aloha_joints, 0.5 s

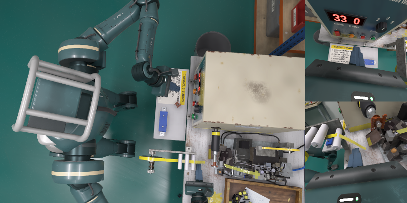R joints 60 58 -71 79 -37 65 -89, 510 -219 808, 8 90 -42, 100 -8 1, 0. L joints 94 42 -75 137 65 -94 81, 407 100 948, 62 -13 -77, -19 -98 1, 0. Torso joints 258. Base. Camera 315 -126 2012, 0 16 -99, 100 -1 0
[1.634, 0.733, -1.312, 2.391, 1.137, -1.647, 1.413, 0.00, 1.046, 1.018, -1.231, 1.371, -0.645, 1.129, -1.560, 0.00, 0.258, 0.000, 0.000, 0.000]

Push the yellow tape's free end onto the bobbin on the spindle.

[1.634, 0.733, -1.312, 2.392, 1.136, -1.647, 1.413, 0.00, 1.063, 0.987, -1.234, 1.390, -0.669, 1.096, -1.516, 0.00, 0.258, 0.000, 0.000, 0.000]
